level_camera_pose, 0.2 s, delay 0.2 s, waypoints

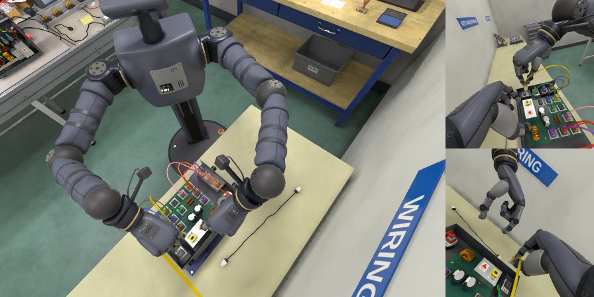R -172 607 31, 19 98 -8, 82 -20 -53, 0, tips 15 40 125, 16 54 126, 7 45 63, -10 43 56, -22 42 51. L -82 595 87, -39 90 21, 54 3 84, 32, tips 15 -14 124, 15 -79 125, 6 -43 74, -10 -40 66, -22 -39 60. Base. Camera 862, -7 90 43, 100 8 0
R457652258519598492582480447000t500500500i500500500m500500500r500500500l500500500 L480649272461590521554503584032t500500500i500500500m500500500r500500500l500500500 B500500500

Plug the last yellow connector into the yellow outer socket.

R458661257507600497578493438000t501512496i502487495l501499501 L489653274486599509562501579032m499499500l501499499
